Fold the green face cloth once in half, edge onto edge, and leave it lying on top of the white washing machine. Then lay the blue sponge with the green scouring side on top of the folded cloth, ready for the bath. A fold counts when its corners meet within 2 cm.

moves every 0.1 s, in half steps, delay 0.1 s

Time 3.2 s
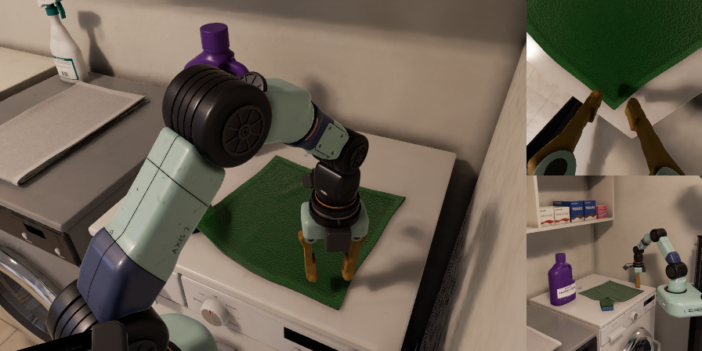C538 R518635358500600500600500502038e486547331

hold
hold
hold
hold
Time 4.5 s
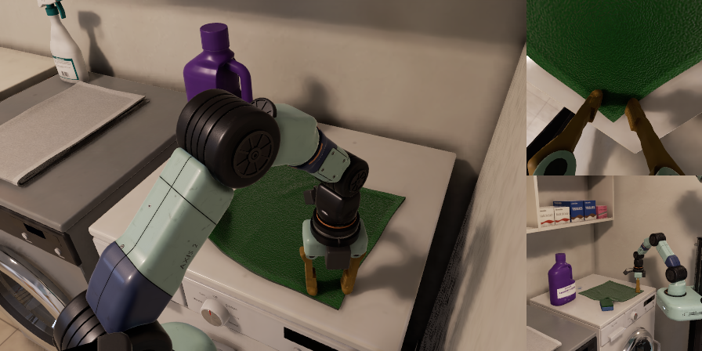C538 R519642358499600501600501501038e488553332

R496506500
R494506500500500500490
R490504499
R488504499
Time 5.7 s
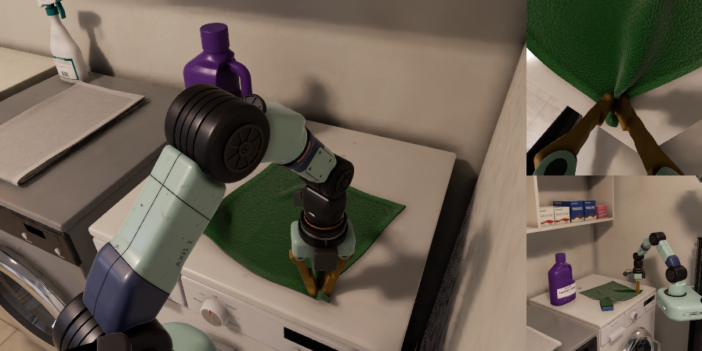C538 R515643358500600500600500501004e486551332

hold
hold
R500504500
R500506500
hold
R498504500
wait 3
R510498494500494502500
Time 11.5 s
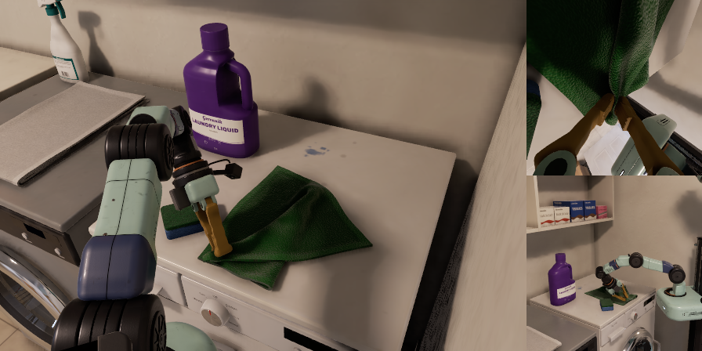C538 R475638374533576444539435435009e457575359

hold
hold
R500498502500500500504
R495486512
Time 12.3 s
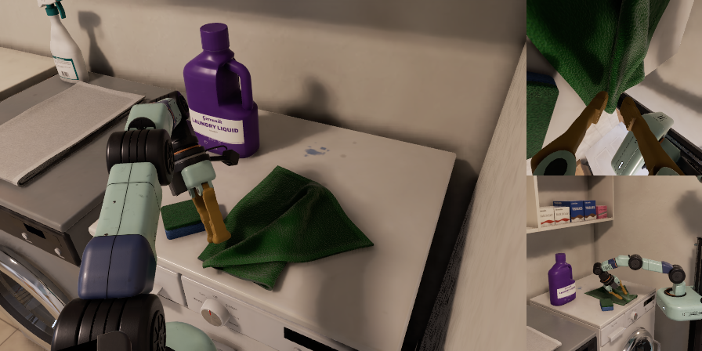C538 R475631378532579447540438433028e458576359

R569466515520498509504
R587478514529496513500
R597486511531496512503
R603492509533496512500
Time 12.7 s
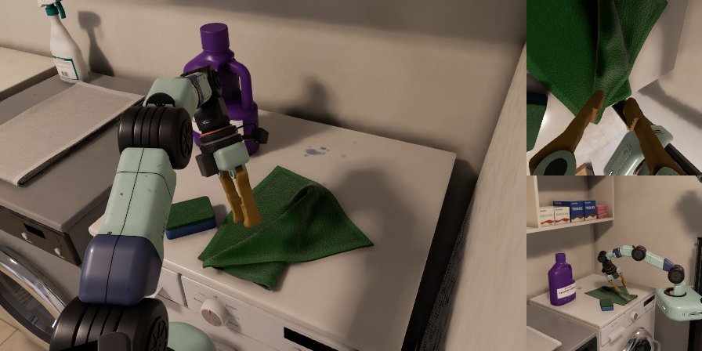C538 R489626381526588460546452425035e465567355

R605498509533494512503
R604506507533494512500
R604512507533494512500
R604516507535496512500
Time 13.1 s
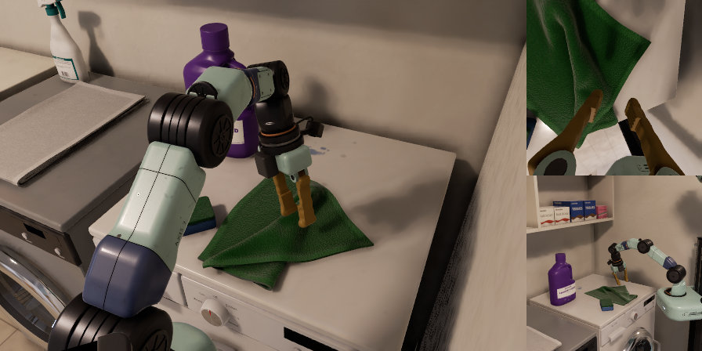C538 R511626382518597482552475418038e477560348

R602522507535496512500
R594528505533496510500
R584536504528496509500
R564544505524496507500
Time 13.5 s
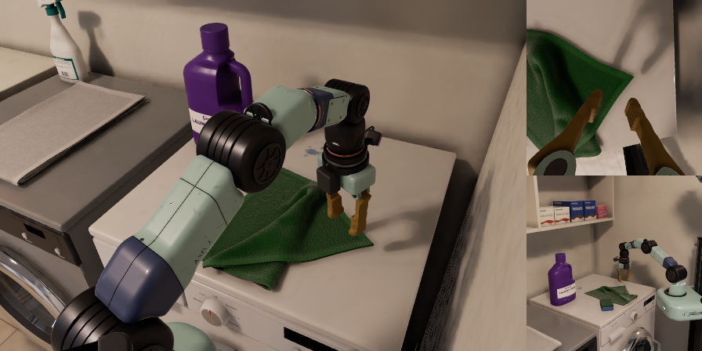C538 R531631382509599506555500416038e490564342

R544548504518496505500
R522532503
R508514502
hold
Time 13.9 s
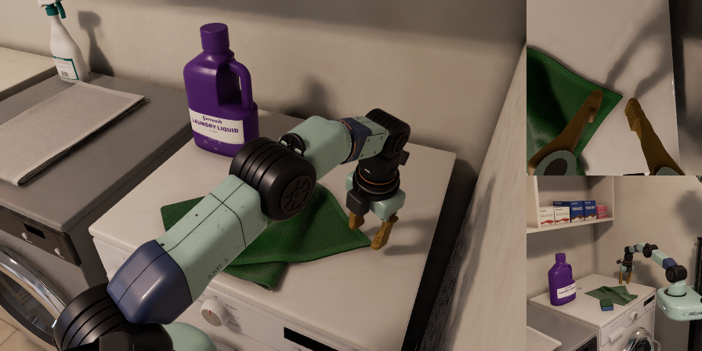C538 R538638383505599516557510418038e497572340

hold
R500502500
R496510498
R494520498
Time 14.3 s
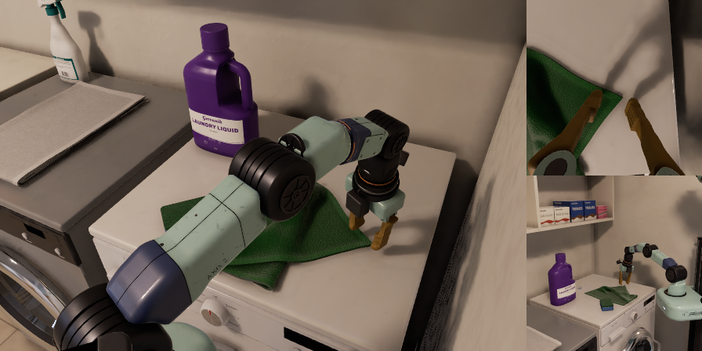C538 R538639383505599516557510418038e497572340

R494526498502500500500
R498526498
R500518498
hold
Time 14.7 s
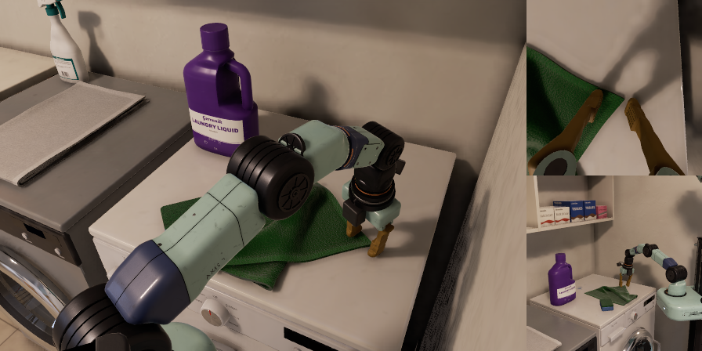C538 R537642382506598517557511418037e497571340

R500510500
R500508500498500502493
R498508502
R496506506500500502485
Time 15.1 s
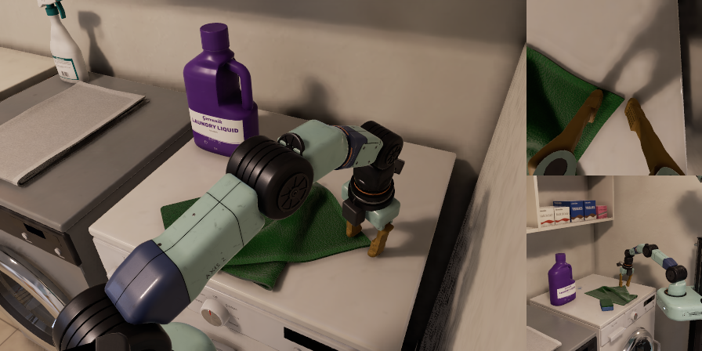C538 R537642382506599516557509418038e497571340

R494506508
R493506510502500502476
R493504512
R493502510500500500493
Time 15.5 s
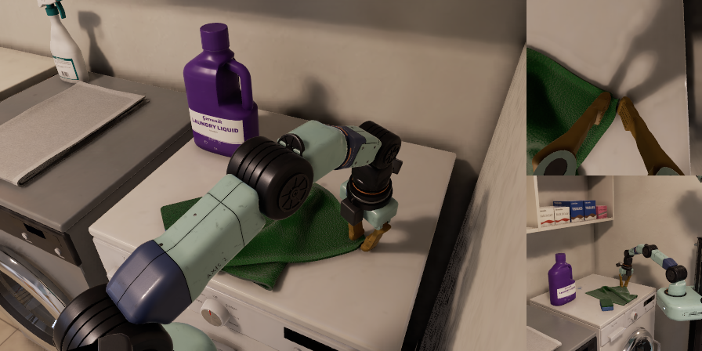C538 R537643384506598516557510418014e497572341

R495504510
R494504508500500500495
R496506506
R498506504
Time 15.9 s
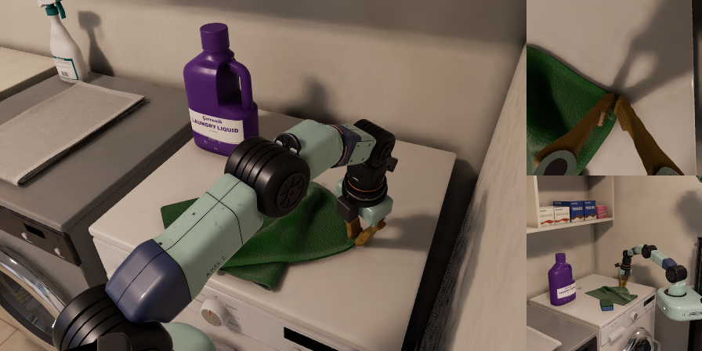C538 R535643385506598516557510418002e496572342

hold
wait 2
R485484521504496494500
R470460540507492486500
R459440552511488477500
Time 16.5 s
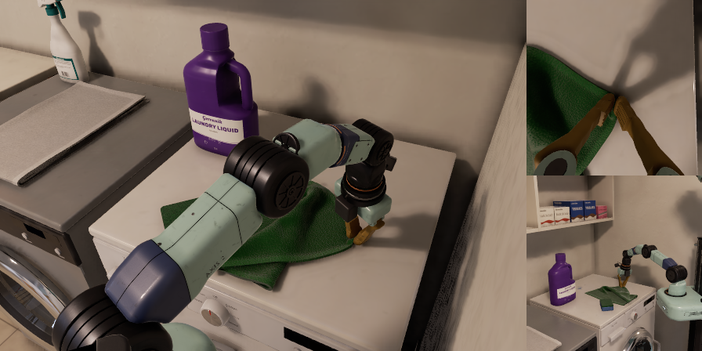C538 R534642387507598517557510419002e495571342

R455430556515486473500
R451424563515484471500
R449426567515484471500
R448432571513484471500
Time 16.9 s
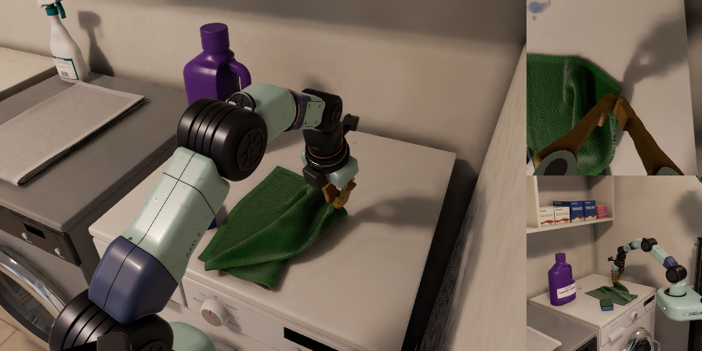C538 R524627400525593528567504426002e481557343

R446446575512484469500
R448482581510484469500
R452522583510484467500
R460552576510486469500
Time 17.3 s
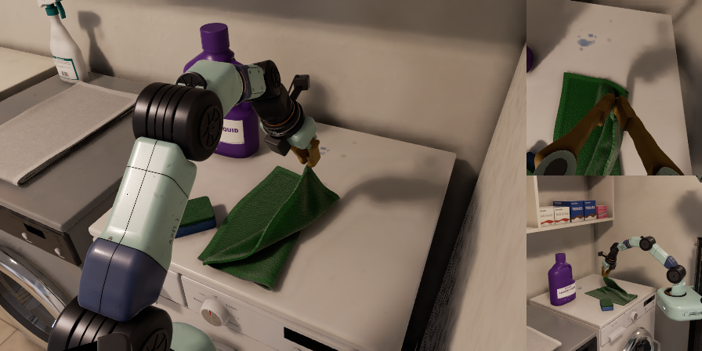C538 R514618414539584537574495433002e474557346

R467562564511488471500
R480544535507492484500
R493518512
R502502498500498500500
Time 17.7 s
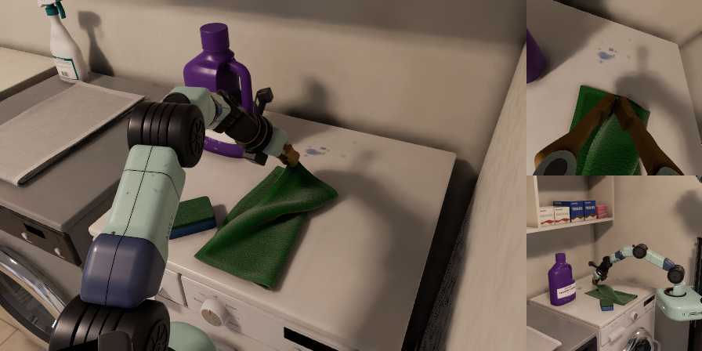C538 R507628427551573545577484438002e468566354

hold
hold
hold
R500502500
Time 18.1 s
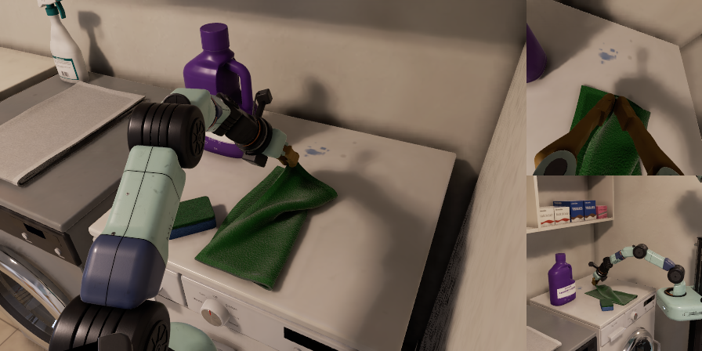C538 R508628427551573546578484439002e468565354

hold
hold
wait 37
R495514510
R491528520
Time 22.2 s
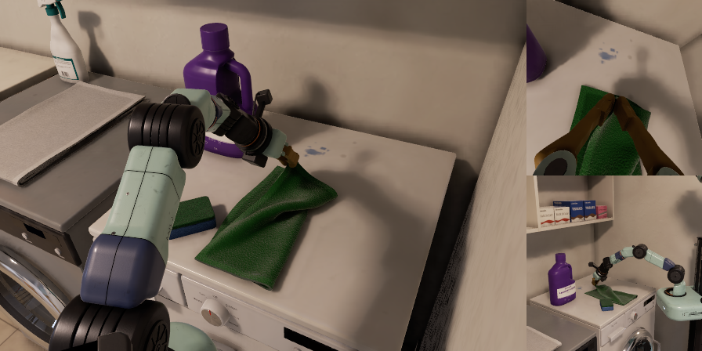C538 R508629427551573546578484439002e468566354

R489534525
R489530523500498500500
R489526521
R491522516500498500524
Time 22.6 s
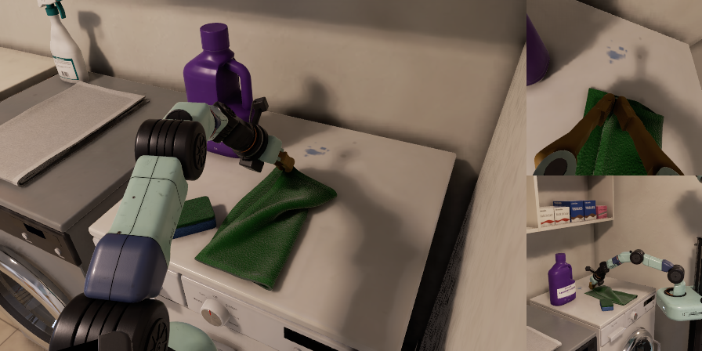C538 R505635432551573546578484439002e468573358

R495514510
hold
hold
hold
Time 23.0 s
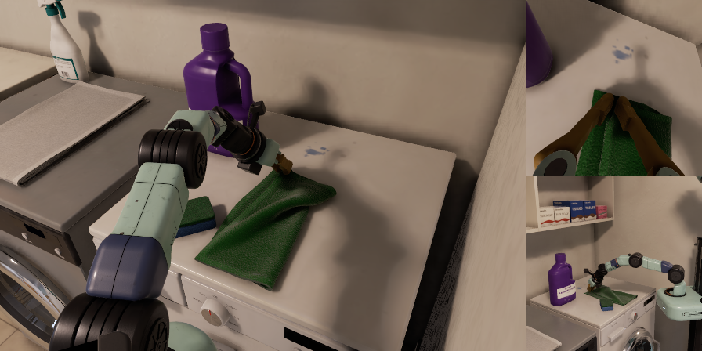C538 R504638434550573546578484440013e467578359

hold
R500498500500500500504
R492488504
R484478509500500500510
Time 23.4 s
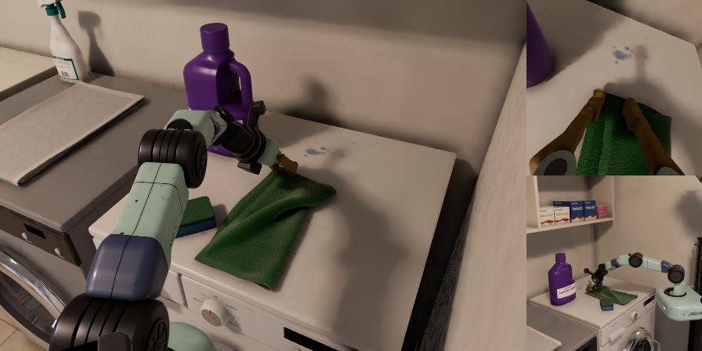C538 R504638434550573546578484440030e467577359

R482464503
R484454493500500500526
R477450479
R471452471
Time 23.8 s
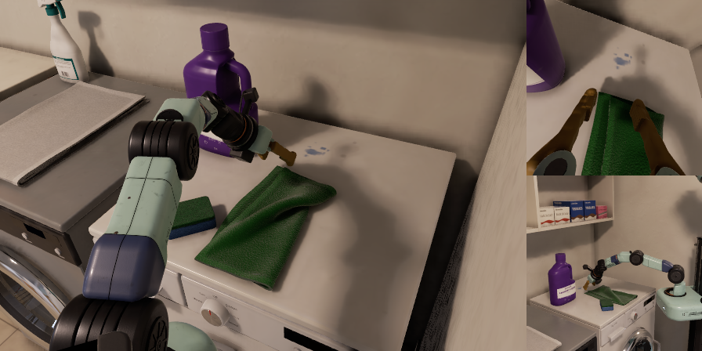C538 R501630434550573546578484440065e465574358

R479470479
hold
R500502500
R500502500
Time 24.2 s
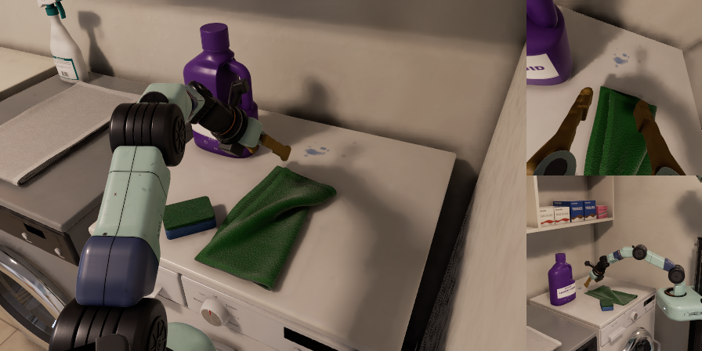C538 R497624430550573546578484440066e463566355

hold
hold
R514506509502500504489
R531514518504502508477
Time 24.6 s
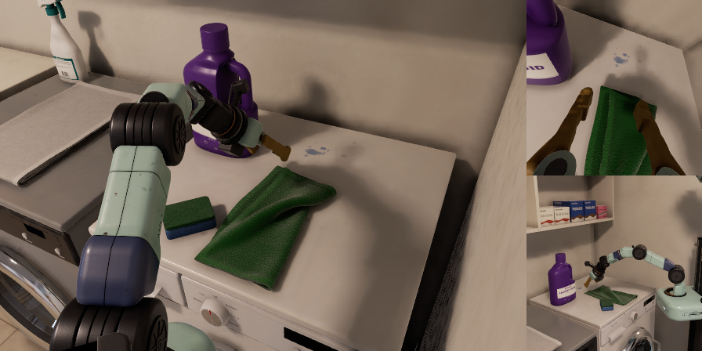C538 R497624430550573546578484440066e463566355

R537526520505502510500
R531534518505502510472
R521538513505502510500
R512538509505502510500
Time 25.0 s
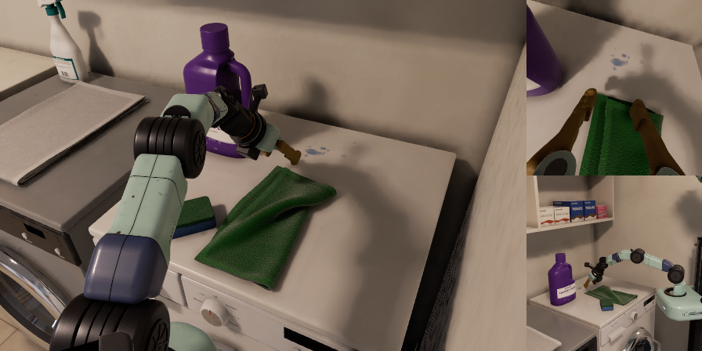C538 R504630434546575548578492438042e468572357

R508536506504502508500
R506534504504502506500
R502528502504500506500
R500524500502500506490
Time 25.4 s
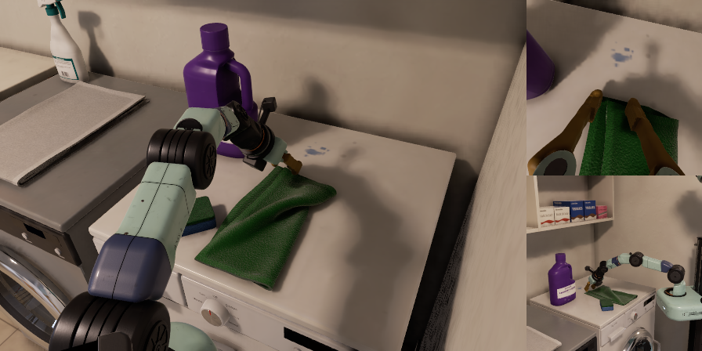C538 R506638435542576549578498437038e470577358

R502514498
R504506496500500502480
R506500494500500500500
R508500494500500500490
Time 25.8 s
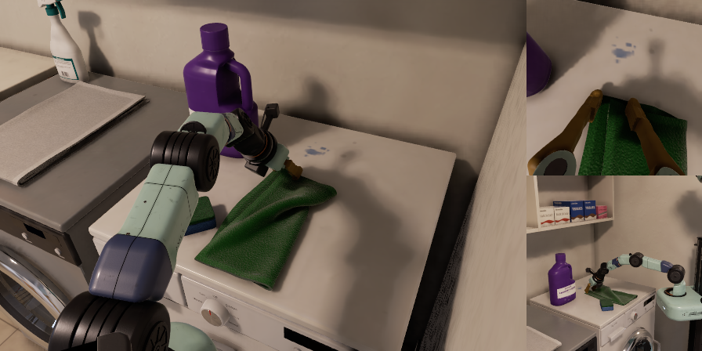C538 R506640435541577550578500437038e471578359

R510500494500500500490
R510500494500500500491
R510500494500500500491
R508500494500500500491
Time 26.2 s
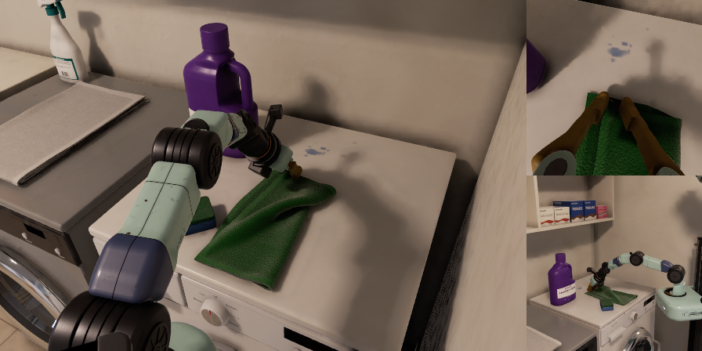C538 R508640433541576550578500437018e472576358

R506500496500500500490
R502500498500500500492
R500500500500500500495
R500500500500500500494
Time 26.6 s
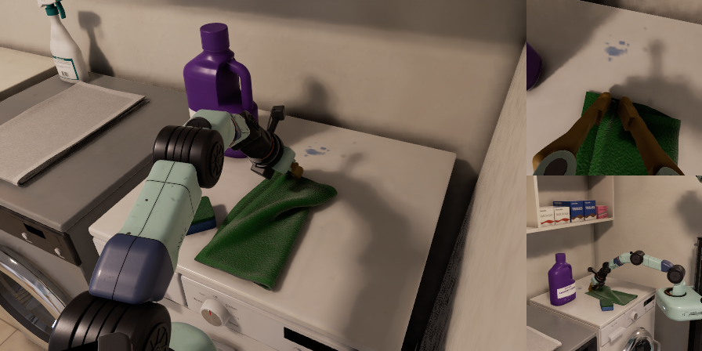C538 R509640432541576550578500437013e473576357

R500500500500500500494
R500500500500500500494
R500500500
R500500500500500500495
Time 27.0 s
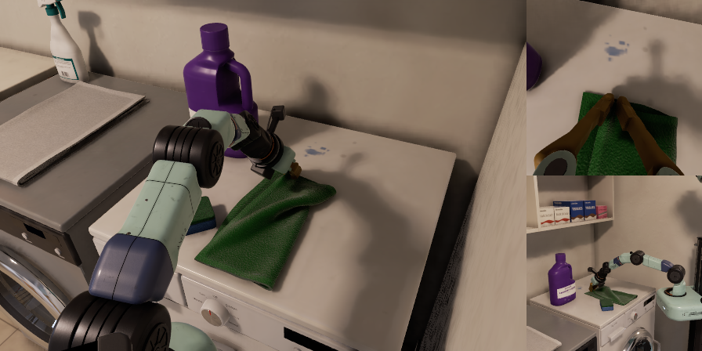C538 R509640432541576550578500437004e473576357

hold
hold
R500478498498500496500
R498456494498500494500
R501440486496498492500
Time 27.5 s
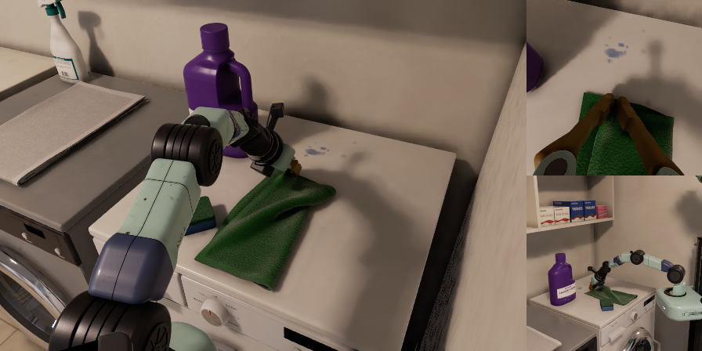C538 R509637432542576549578498437003e472575357

R507436476496498492500
R516438463495498490500
R524446453495498490500
R529460446495500490500
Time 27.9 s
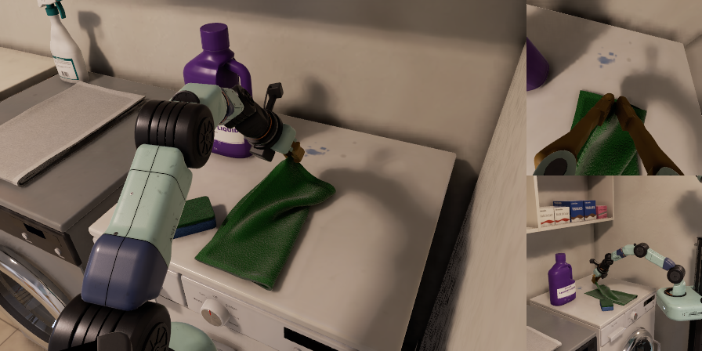C538 R511625426545575548579492439003e471564353

R529474446494500490500
R528486451496500492500
R522494461496500492500
R502498492496500492500
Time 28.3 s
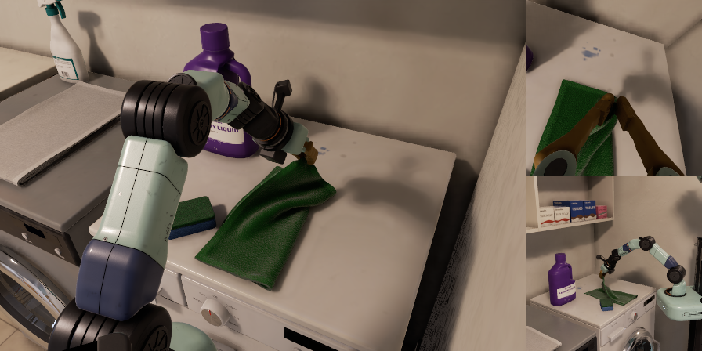C538 R517619415550573547578485440003e472554344

R481500527496498492500
R466508550496498492500
R461518558496498492500
R461530556495498490500
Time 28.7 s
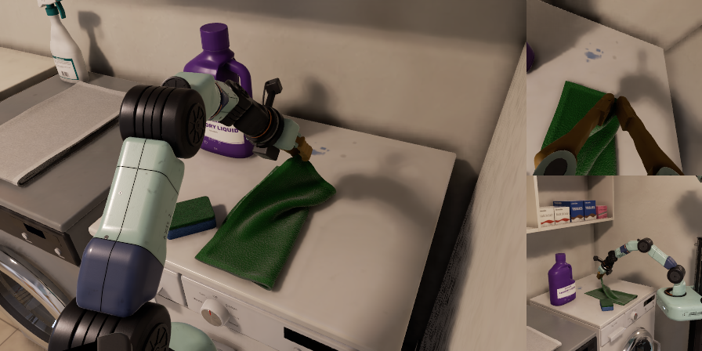C538 R512620421553572545578480441003e470558348

R466538550495498490500
R474542537498498492500
R479544529498498494500
R487542519498498494500
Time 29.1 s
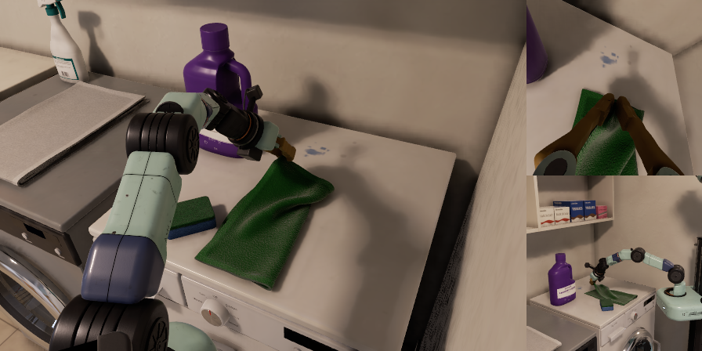C538 R506628431557570543577473442003e466570357

R493538512498498494500
R496532508498498496500
R498528504498498498500
R500518500
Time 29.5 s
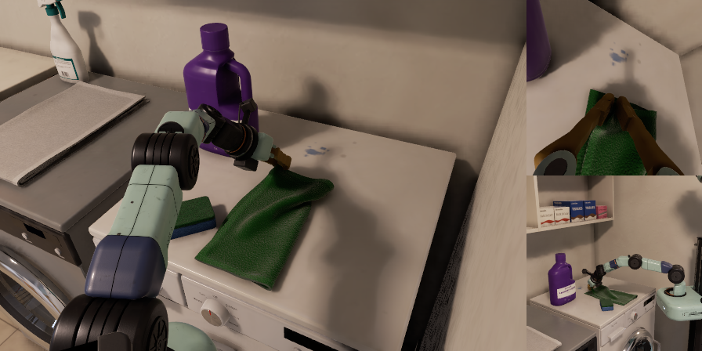C538 R504636433559569542576469443003e465579360

hold
hold
hold
R496500500500500498500
R494502502500500498520
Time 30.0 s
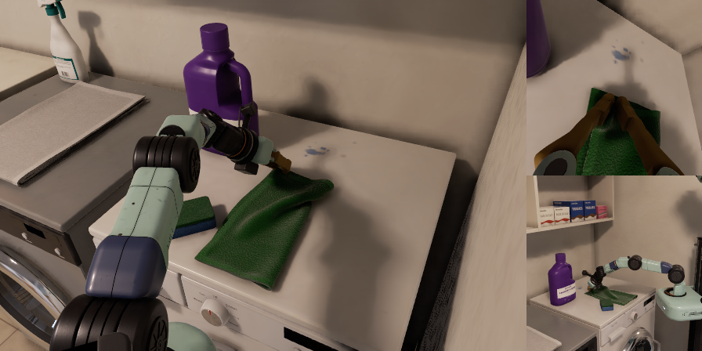C538 R504637433559569542577469444003e465580360

hold
hold
hold
hold
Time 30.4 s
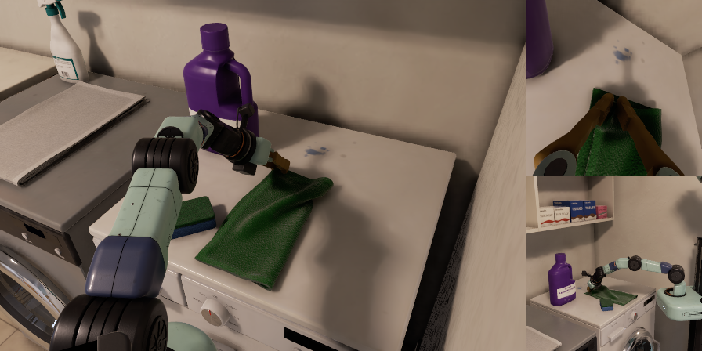C538 R503638433559569542576469444009e464581360

hold
R498498500500500500504
R490488505
R482476509500500500513
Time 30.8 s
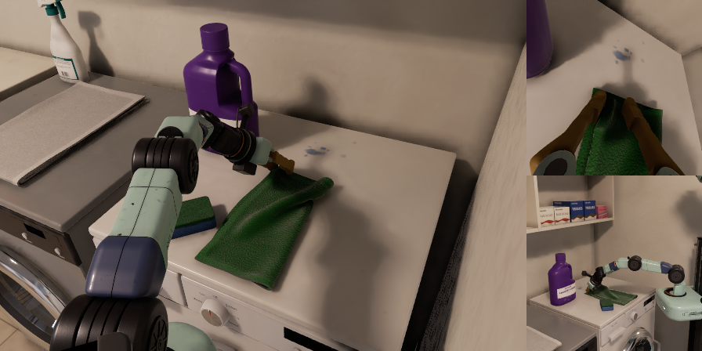C538 R503637434559569542576469444027e464581360

R480464503
R480454493500500500526
R473450481
R467454474
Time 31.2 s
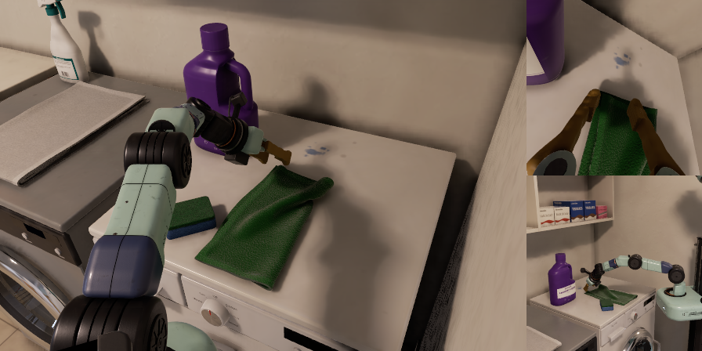C538 R499629433559569542576469444065e461574359

R475472481
hold
R500502500
hold
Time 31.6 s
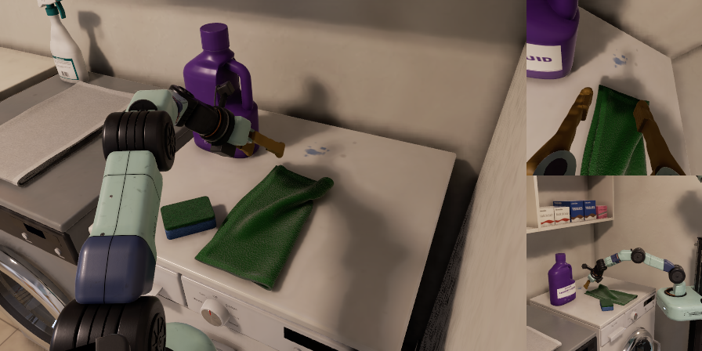C538 R495624430559568542576469444066e459569357

hold
R481494483499508512503
R462490470497514524506
R454488462498518530500
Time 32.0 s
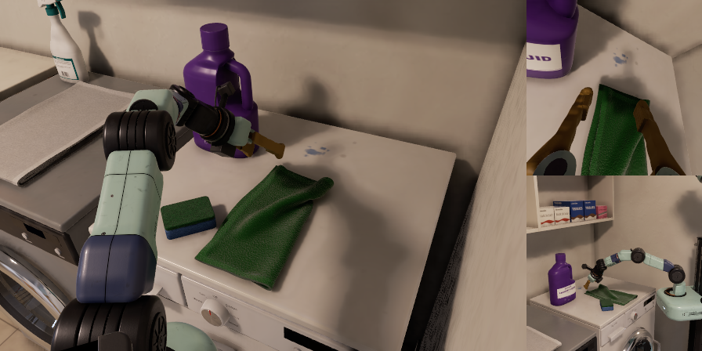C538 R494624429558570541576471442066e459568356

R454492460498520530509
R454496460496522530500
R452498460494522530500
R452500460493522528500
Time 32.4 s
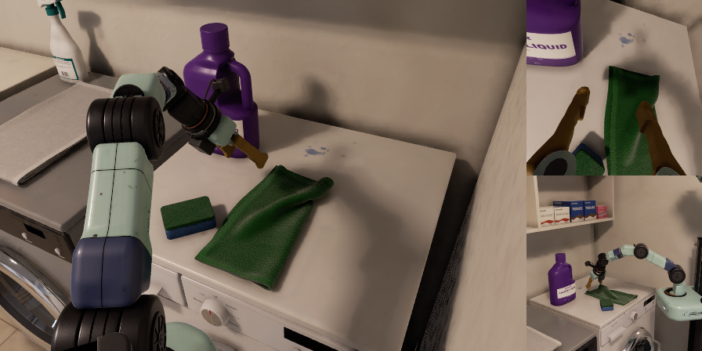C538 R483622421546583531571487431075e457561352

R454502460493524528505
R454506460493524528500
R452508460491524528500
R452510460489524527500
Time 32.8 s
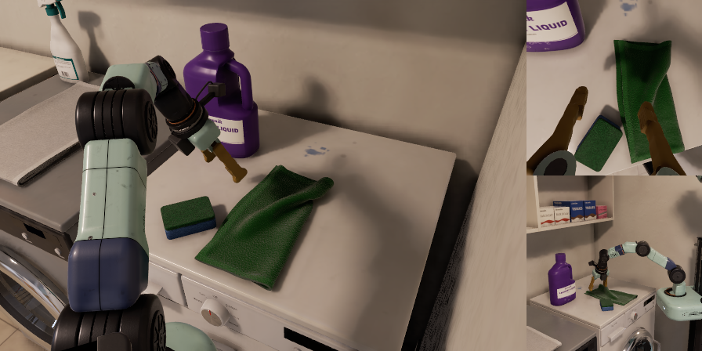C538 R473623413533592522560497420080e456558350

R454514460489526525500
R454516460489526525500
R454518462487526525500
R456520462487526525500
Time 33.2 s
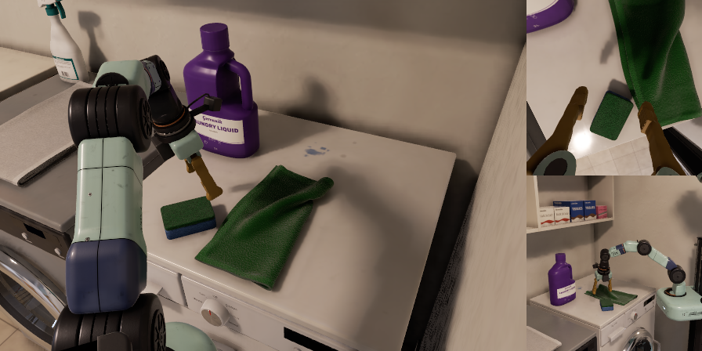C538 R465625406521597512547501412080e456557349

R460520466487524523500
R475512477491514514500
R490506491
hold
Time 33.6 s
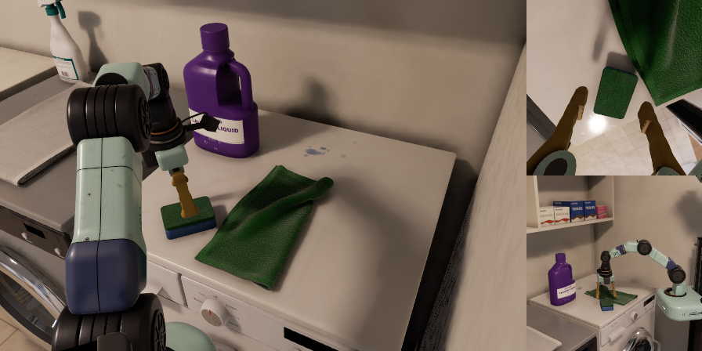C538 R456629399507600502533499405080e456557349

R500500500500500500500
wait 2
R502520502
R502538504502500502500
R502546502
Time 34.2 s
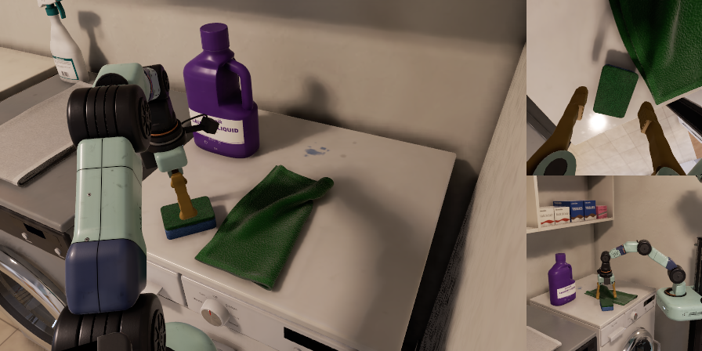C538 R457632399507600502533499405080e456558350

R502540502
R502534500
R500528500
R500518500
